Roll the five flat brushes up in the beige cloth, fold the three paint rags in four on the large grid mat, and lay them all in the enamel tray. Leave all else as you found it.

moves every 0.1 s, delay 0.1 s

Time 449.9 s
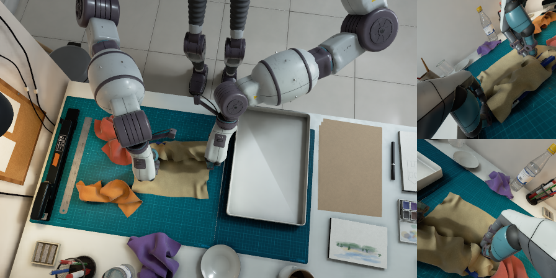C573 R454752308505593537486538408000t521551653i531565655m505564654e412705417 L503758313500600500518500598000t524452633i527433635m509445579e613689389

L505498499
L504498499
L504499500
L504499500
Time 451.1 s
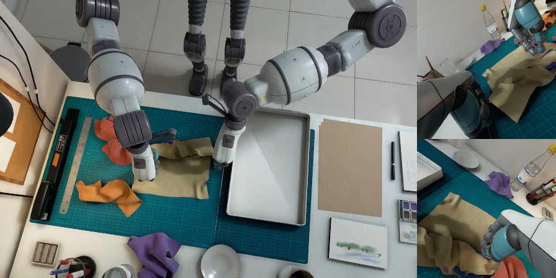C573 R454752308505593537486538408000t520551653i531565655m505564654e412705417 L509757312500600500519500598000t524452633i528433635m509445579e618687390

L505499499
L506499499
L506499499
L505499499e504495498
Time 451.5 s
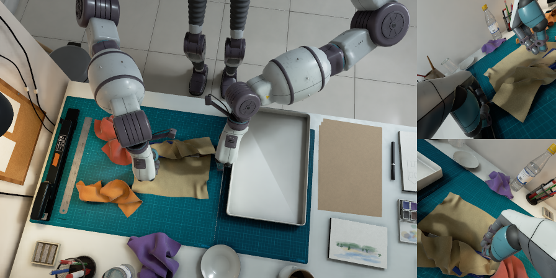C573 R454752308505593537486538408000t520551653i531565655m505564654e412705417 L511757312500600500519500598000t524452633i528433635m509445579e619686391

L505499499
hold
Ri500498499 L501500500501500500500
hold
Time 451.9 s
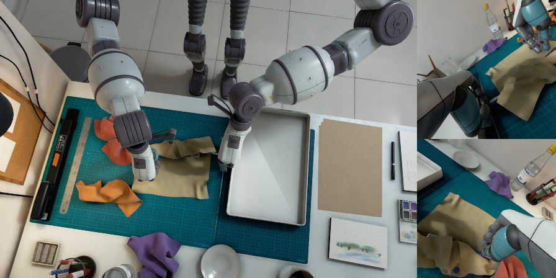C573 R454752308505593537486538408000t520551653i531565655m505564654e412705417 L513756312500600500519500598000t524452633i527433635m509445579e621685390

hold
hold
hold
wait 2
R500496500 L500497499
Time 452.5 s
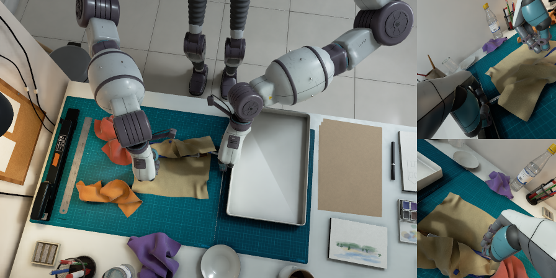C573 R454752308505593537486538408000t520552653i531566654m505564654e412705417 L513756312500600500519500598000t524452633i527433635m509445579e621685390

R500492499t501501500i500498500 L501494499
R500490499t501496500i500503500m500504500 L501491498
R500490499m500503500 L501492499
R500490499t500493500i500506500m500507500 L501492499
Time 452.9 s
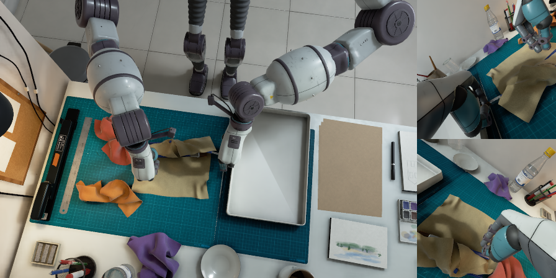C573 R454749307505593537486538408000t521550653i531567655m505565654e411704416 L513754311500600500518500598000t524452633i527433636m509445579e621684390

R500490499t500497500i499503500m500503500 L501492499
R500492500499500499500t500495500i499504500m500505500 L502494498
R499494501497501498500t500498500 L504496498
R499495501496501498500t501495500i500505500m500506500 L505497498
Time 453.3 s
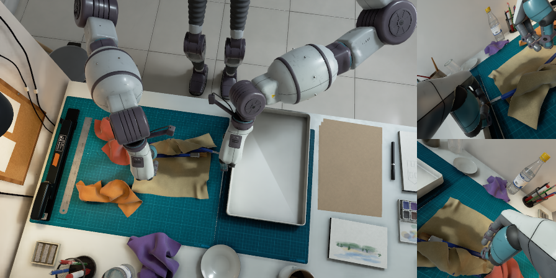C573 R454745307506593536486537408006t521544653i530571654m505571654e411704416 L514751311500600500519500598000t524452633i527433636m509445579e622683389

R500495502496501498500t501498500i500502500m500502500 L505497498
R500494501496500498500t500495500i500504500m500505500 L504497498
R499495501497501498500t500498500i500502500m500502500 L504498498
R499495501497501499500t500495500i500505500m500505500 L504498498
